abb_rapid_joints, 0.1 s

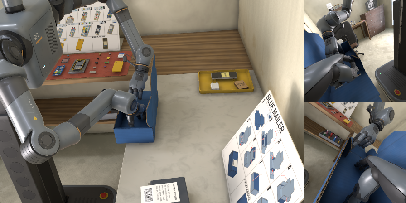R joints 24 42 -61 115 48 -50 -13, 415 5 817, 1 2 -100, 22 98 2, 96, tips 17 -13 122, 29 106 123, 6 107 124, -18 107 121. L joints 69 71 -118 100 -24 37 76, 375 166 835, -23 -6 -97, 2 100 -7, 0, tips 35 -77 95, 30 -111 120, 6 -40 64, -13 -38 60. Torso joints 716. Base. Camera 660 -1117 1686, -13 82 -55, 99 9 -10
T_ROB_R: MoveAbsJ [24.1,41.6,-60.9,114.8,48.0,-50.0,-12.9], vmax, fine, tool0;
T_ROB_R: g_MoveTo 96.0;
T_ROB_R: Set_thumb [17.0,-13.2,121.8];
T_ROB_R: Set_index [29.1,106.3,123.4];
T_ROB_R: Set_middle [5.6,106.5,124.2];
T_ROB_R: Set_ring [-18.0,107.2,121.4];
T_ROB_L: MoveAbsJ [69.0,71.1,-118.2,99.9,-24.4,36.9,76.2], vmax, fine, tool0;
T_ROB_L: g_MoveTo 0.0;
T_ROB_L: Set_thumb [35.0,-77.4,94.6];
T_ROB_L: Set_index [29.6,-111.1,120.1];
T_ROB_L: Set_middle [5.6,-39.9,64.3];
T_ROB_L: Set_ring [-13.0,-37.6,59.7];
Set_torso [715.7];
Set_base [0.0,0.0,0.0];

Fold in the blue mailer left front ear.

T_ROB_R: MoveAbsJ [24.4,41.3,-61.2,114.4,47.9,-50.7,-12.5], vmax, fine, tool0;
T_ROB_R: g_MoveTo 95.9;
T_ROB_R: Set_thumb [16.5,-13.0,122.1];
T_ROB_R: Set_index [28.8,105.5,123.6];
T_ROB_R: Set_middle [5.6,104.1,124.8];
T_ROB_R: Set_ring [-18.2,107.2,121.5];
T_ROB_L: MoveAbsJ [64.1,76.4,-114.6,100.9,-20.8,34.4,71.5], vmax, fine, tool0;
T_ROB_L: Set_thumb [35.8,-77.7,93.9];
T_ROB_L: Set_index [29.5,-110.5,120.4];
T_ROB_L: Set_middle [5.6,-39.9,64.1];
T_ROB_L: Set_ring [-12.8,-37.6,59.7];
